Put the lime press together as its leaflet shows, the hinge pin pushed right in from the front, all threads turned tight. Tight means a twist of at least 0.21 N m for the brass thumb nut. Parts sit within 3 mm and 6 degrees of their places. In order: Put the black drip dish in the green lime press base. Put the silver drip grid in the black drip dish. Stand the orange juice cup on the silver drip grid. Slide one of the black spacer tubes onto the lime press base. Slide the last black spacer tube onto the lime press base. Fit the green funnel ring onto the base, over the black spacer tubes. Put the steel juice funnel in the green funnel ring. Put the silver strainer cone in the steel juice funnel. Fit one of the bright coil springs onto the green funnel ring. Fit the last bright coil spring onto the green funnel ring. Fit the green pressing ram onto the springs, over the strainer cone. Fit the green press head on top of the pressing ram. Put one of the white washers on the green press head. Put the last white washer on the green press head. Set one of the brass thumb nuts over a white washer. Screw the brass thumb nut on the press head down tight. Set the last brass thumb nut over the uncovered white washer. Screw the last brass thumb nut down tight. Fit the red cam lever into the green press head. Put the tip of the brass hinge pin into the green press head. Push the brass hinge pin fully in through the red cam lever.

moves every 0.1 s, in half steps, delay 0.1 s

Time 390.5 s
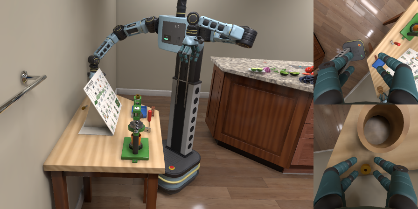C523 R389666707501600501489501401035t519474631i519525631m481525631r481475631e434561745 L549573592501600500419501441054t518535631i519465631m481464631r481535631e623537587

Rt500504500m500495500r500505500
R503508500499500501500t500504500i500496500m500495500r500505500
Rt500504500i500496500m500495500r500501500
Rt500504500i500496500m500501500
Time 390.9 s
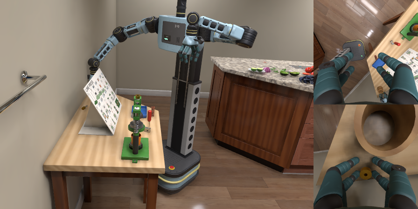C523 R388670707500600501489501401025t519479631i519520631m481521631r481479631e434564742 L549573592501600500419501441054t518535631i519465631m481464631r481535631e623537587

Rt500504500i500496500m500501499
Rt500504500i500496500
R501498501t500504500i500496500
Rt500504500i500496500
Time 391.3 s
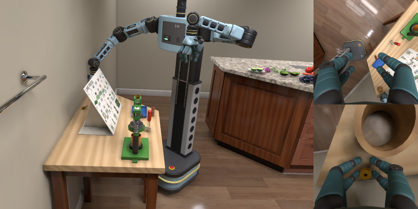C523 R388670707500600500489500401016t519484631i519516631m481521631r481478631e434564742 L549573592501600500419501441054t518535631i519465631m481464631r481535631e623537587

Rt500504500i500496500m500501500
Rt500504500i500496500
Rt500504500i500496500
Rt500504500i500496500
